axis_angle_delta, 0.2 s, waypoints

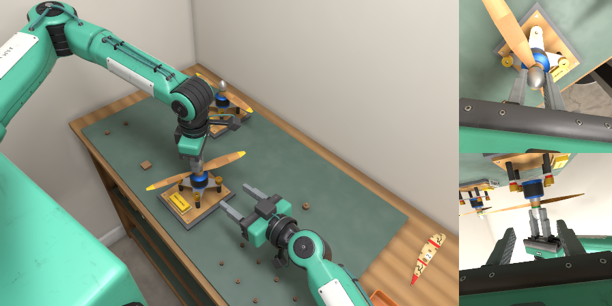R 455 -71 152, 17 96 -20, -98 18 0, 62. L 480 71 148, 0 1 -100, -90 -44 0, 24. Base. Camera 109 -305 769, 54 40 -74, 61 -79 1

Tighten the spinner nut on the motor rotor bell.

right position: -0.5 -2.4 2.5; rotation: 0.59 -0.02 0.80 0.2
left position: 0.0 0.0 0.0; rotation: 0.01 0.01 1.00 8.0; gripper: 0.0
base: 0.0 0.0 0.0
